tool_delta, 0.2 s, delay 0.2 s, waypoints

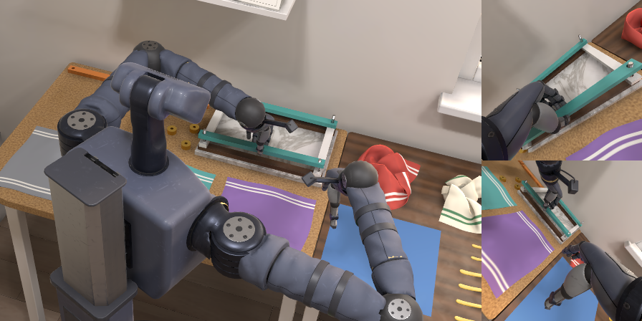R 310 1213 1144, 0 100 0, -4 0 100, 96, tips 15 -12 123, 21 106 124, 4 106 125, -13 107 122, -28 104 102. L 161 1287 1414, 2 100 0, -31 0 -95, 16, tips 15 -31 124, 21 -63 125, 4 -63 125, -12 -62 121, -28 -60 109. Base. Camera 2144, 5 69 72, 100 -8 0

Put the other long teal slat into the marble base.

R500500500 L500500504500500500486t502472489i499516494m500507497r500505499l500499500 B501500500
